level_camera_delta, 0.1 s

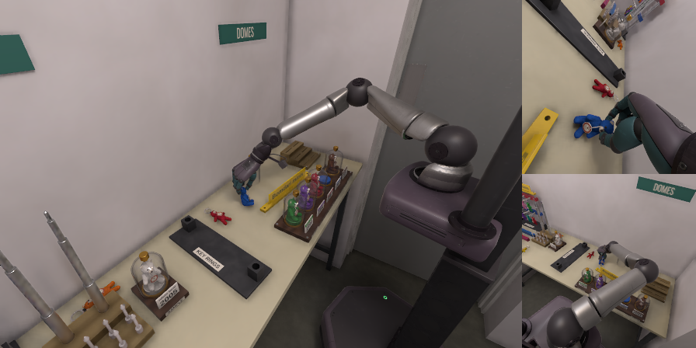R -73 585 801, -18 97 19, -75 0 -66, 10, tips 15 29 124, 15 64 125, 6 44 72, -10 40 64, -21 39 58. Base. Camera 1499, 0 54 84, 100 0 0

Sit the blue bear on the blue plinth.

R516477481500500500498t500501499i500499500m500500500r500500500l500500500
